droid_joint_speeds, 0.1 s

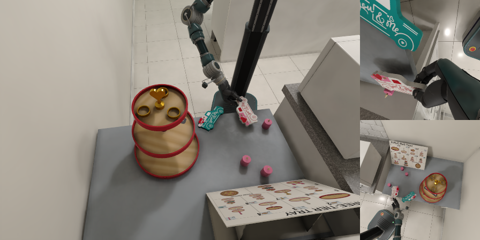R joints 9 41 -47 89 91 -30 111, 456 -51 805, 41 91 0, 1 0 -100, 7, tips 16 36 124, 24 58 125, 5 58 124, -10 42 56, -22 42 51. Torso joints 804. Base. Camera 1170 -170 1579, -56 -16 -81, -24 97 -3

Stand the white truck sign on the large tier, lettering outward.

[-0.15, 0.47, -0.05, 0.68, -0.29, 0.17, 0.57, 1.00, 0.000, 0.000, 0.000, 0.000, 0.000, 0.000, 0.000, 0.000, 0.000, 0.000, 0.000, 0.000, 0.000, 0.000, 0.000, -0.001, 0.000, 0.000, 0.00]
